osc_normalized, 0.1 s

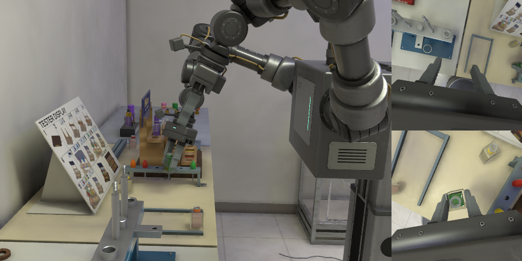R 515 -55 112, 29 24 -92, 63 -78 0, 32. L 457 290 332, 42 0 -91, 0 -100 0, 62. Base. Camera 416 1228 529, 2 -97 -24, -100 -2 2

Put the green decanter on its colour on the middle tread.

[0.001, -0.161, 0.034, -0.002, 0.002, -0.101, 1.00, 0.000, 0.000, 0.000, 0.000, 0.000, 0.000, -0.12, 0.000, 0.000, 0.000]
